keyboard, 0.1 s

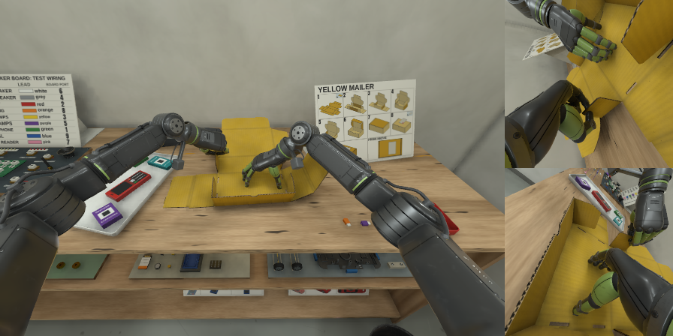R 34 459 481, -2 100 2, -99 -2 15, 94, tips 14 -9 124, 22 99 126, 6 100 124, -13 100 122, -28 99 105. L -127 407 588, -5 81 59, -100 0 -9, 0, tips 18 -37 107, 19 -51 108, 7 -44 66, -10 -40 59, -21 -39 53. Base. Head 0 39. Camera 474, 0 63 78, 100 0 0

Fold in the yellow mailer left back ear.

R> x15 L> d1 f1 s12 i1
